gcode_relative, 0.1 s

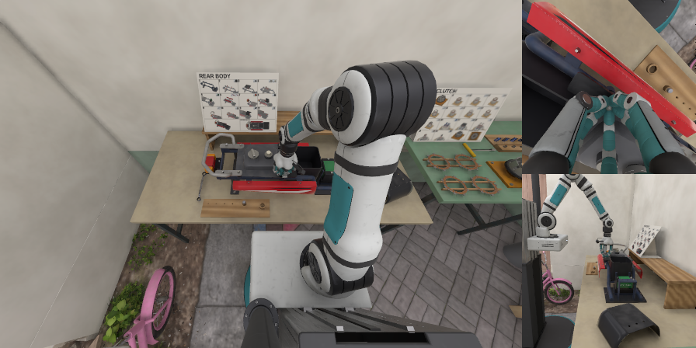R 482 78 195, 0 0 -100, 29 96 -1, 8, tips 0 -12 146, 11 -5 146, 8 9 146, -7 10 146, -11 -4 147. Base. Head 0 57. Camera 12 187 906, 54 0 -84, 0 -100 0

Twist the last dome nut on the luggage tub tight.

G91 G1 X-0.2 Y0.6 Z-0.2 A0.2 B0.0 C-10.9 S0.0
M100 (index) 0.1 1.2 -0.1
M100 (middle) -1.1 1.0 -0.8
